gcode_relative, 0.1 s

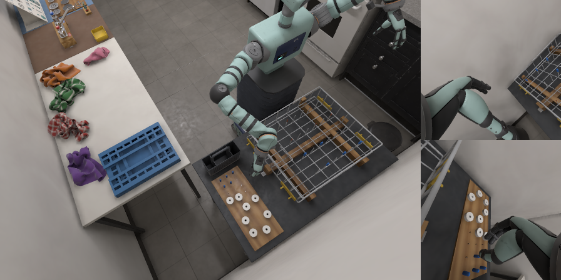R 505 -525 1001, -23 -25 -94, 76 -65 -1, 20, tips 12 23 104, 20 56 106, 6 56 106. L 437 151 1366, 0 0 -100, -100 0 0, 81, tips 13 10 103, 18 -89 104, 3 -90 105. Base. Camera 773 -806 2101, -42 16 -89, 52 85 -10

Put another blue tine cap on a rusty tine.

T1 G91 G1 X-6.4 Y-21.5 Z-9.3 A-0.3 B-0.3 C-0.8 S20.3
